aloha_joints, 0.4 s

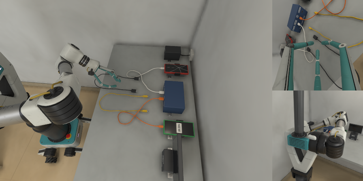R joints 106 -1 -110 119 56 -100 -46, 556 131 85, 69 -16 -71, -69 15 -71, 33, tips 0 -23 199, 20 11 200, -20 11 199. Torso joints 253. Base. Camera 684 -376 781, -2 54 -84, 100 -2 -3
[1.856, -0.012, -1.913, 2.079, 0.973, -1.748, -0.794, 0.19, 0.000, -0.023, 0.199, 0.020, 0.011, 0.200, -0.020, 0.011, 0.199, 0.253, 0.000, 0.000, 0.000]

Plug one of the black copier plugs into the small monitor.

[1.814, 0.035, -1.994, 1.929, 0.871, -1.594, -0.912, 0.19, 0.000, -0.023, 0.199, 0.019, 0.011, 0.200, -0.020, 0.011, 0.199, 0.253, 0.000, 0.000, 0.000]
